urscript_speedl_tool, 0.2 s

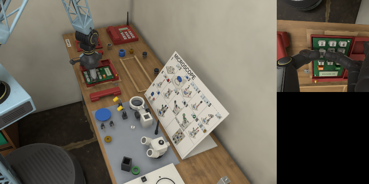R -219 883 949, -2 100 6, -39 -6 92, 9, tips 0 -18 158, 30 111 167, 0 14 160, -30 113 167. Base. Camera 933, 4 72 69, 100 -5 0

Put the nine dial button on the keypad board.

speedl(in_tool([-0.004, -0.006, 0.022, 0.00, 0.00, 0.00]), a=5)
rq_move(255)
set_thumb([0.000, 0.000, 0.000])
set_index([0.000, -0.003, 0.005])
set_middle([0.000, 0.000, 0.000])
set_ring([0.000, -0.004, 0.005])
set_base([0.000, 0.000, 0.00])
